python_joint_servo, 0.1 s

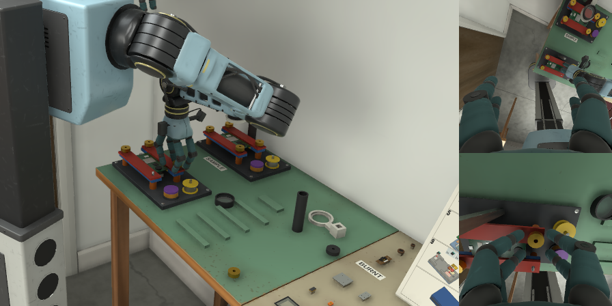R joints 52 39 -85 118 -125 87 6, 340 -96 70, 1 0 -100, -29 -96 0, 33, tips 18 -25 131, 19 24 131, -19 24 131, -19 -24 131. L joints 128 36 -97 104 -57 97 -22, 397 107 438, 0 0 -100, 0 -100 0, 112, tips 19 66 131, 19 -66 131, -19 -66 131, -19 66 131. Torso joints 755. Base. Camera -737 -825 759, 79 42 -45, 50 -86 8
right.servo_j([0.913, 0.685, -1.485, 2.061, -2.183, 1.513, 0.097])
right.gripper.move(0.033)
right.move_thumb(0.018, -0.025, 0.131)
right.move_index(0.019, 0.024, 0.131)
right.move_middle(-0.019, 0.024, 0.131)
right.move_ring(-0.019, -0.024, 0.131)
left.servo_j([2.228, 0.636, -1.700, 1.819, -0.996, 1.700, -0.383])
left.gripper.move(0.112)
left.move_thumb(0.019, 0.066, 0.131)
left.move_index(0.019, -0.066, 0.131)
left.move_middle(-0.019, -0.066, 0.131)
left.move_ring(-0.019, 0.066, 0.131)
torso.move(0.755)
base.move(0.000, 0.000, 0.000)

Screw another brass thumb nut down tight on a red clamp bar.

right.servo_j([1.005, 0.708, -1.579, 2.067, -2.138, 1.452, -0.529])
right.gripper.move(0.032)
right.move_ring(-0.019, -0.023, 0.131)
